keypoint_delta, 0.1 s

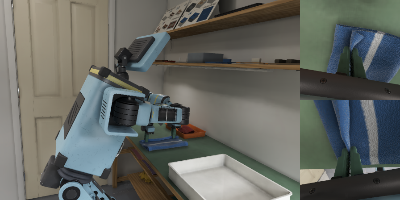R -7 506 1332, -10 98 17, 39 20 -90, 4. L 188 505 1419, 1 100 -1, 41 -2 -91, 4. Base. Camera 1341, 1 17 99, 100 -4 0

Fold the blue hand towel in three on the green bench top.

R500499501485492535516508463 L500500500517499463484500536 B500500500
